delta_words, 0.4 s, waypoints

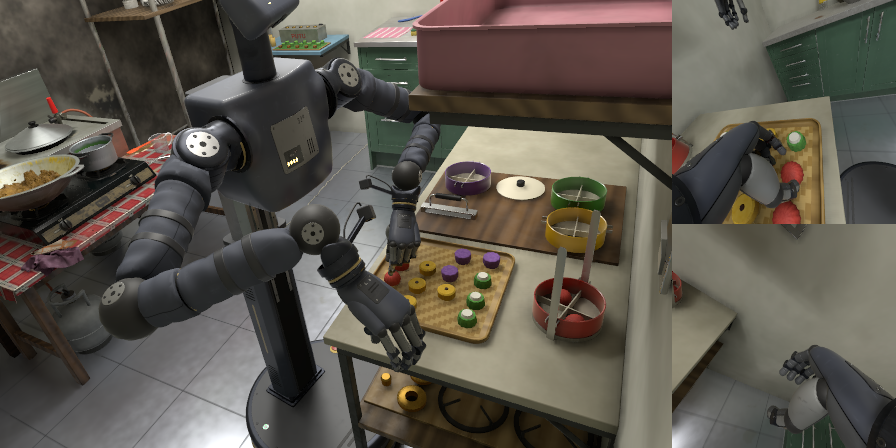R 8 588 541, 0 100 0, 80 0 -60, 47, tips 15 16 124, 21 78 125, 4 79 125, -12 79 122, -28 81 109. L 29 774 974, -27 96 -4, -2 4 100, 25, tips 14 -19 124, 15 -75 125, 7 -43 74, -10 -40 66, -22 -39 60. Base. Camera 833, -8 55 83, 99 14 0

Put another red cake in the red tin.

R right 0 close 1t500500500i500501500m500500500r500500500l500500500 L down 34 near 5 tipaway 0 open 5t500504500i500497500m500500500r500500500l500500500 B500500501
